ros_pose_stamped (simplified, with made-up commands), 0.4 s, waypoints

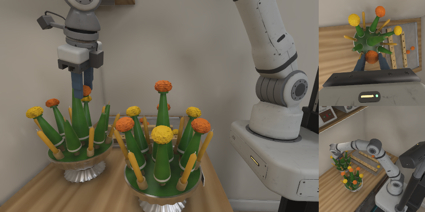R 659 127 1084, 23 -30 -92, -10 -95 28, 38. Base. Camera 441 547 1156, 3 -96 -26, -100 -4 0
pose: {position: {x: 0.6590, y: 0.1272, z: 1.0843}, orientation: {x: 0.980, y: -0.033, z: 0.125, w: 0.149}}
gripper: {position: 0.0375}
base: {forward: 0.0000, left: 0.0000, turn_left: 0.000}

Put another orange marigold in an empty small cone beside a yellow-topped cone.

pose: {position: {x: 0.6816, y: 0.1984, z: 1.0750}, orientation: {x: 0.976, y: -0.024, z: 0.130, w: 0.173}}
gripper: {position: 0.0350}
